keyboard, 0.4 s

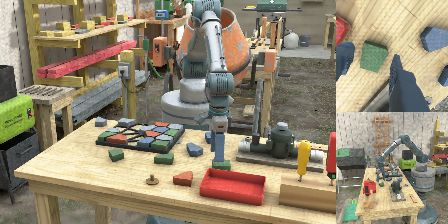R 166 562 1221, -1 99 14, -5 -14 99, 65. Base. Camera 625, 0 33 95, 100 1 0

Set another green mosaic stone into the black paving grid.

> f18 s1
